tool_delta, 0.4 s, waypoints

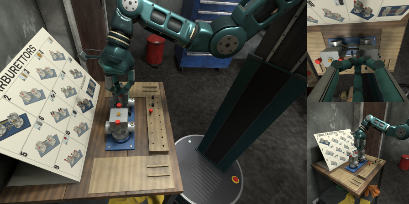R -84 374 408, 0 100 0, 48 0 88, 0, tips 0 -8 153, 7 4 152, -6 3 151. Base. Camera 520, 5 72 69, 100 -8 0

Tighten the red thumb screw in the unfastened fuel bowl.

R499500506500500579511t500518490i481489487m518490488
